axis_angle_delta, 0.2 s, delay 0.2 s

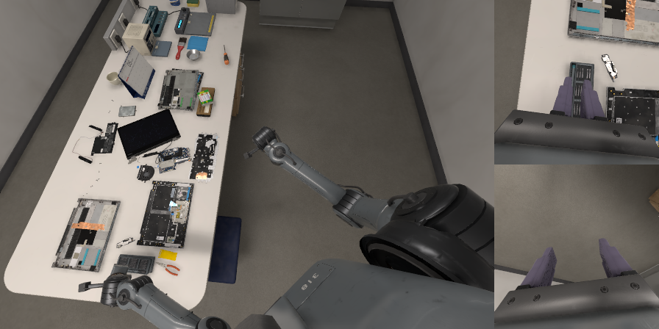R 430 -351 210, 3 -28 -96, 100 0 3, 72. L 435 460 128, 41 36 -84, 66 -75 0, 18. Base. Camera 203 -35 1013, 28 -23 -93, -63 -78 0

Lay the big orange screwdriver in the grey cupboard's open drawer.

right position: -8.4 -3.6 -3.8; rotation: -0.91 0.06 0.42 12.5; gripper: 6.3
left position: -0.8 -2.0 6.2; rotation: 0.00 0.00 -1.00 6.3
base: 0.0 0.0 0.0
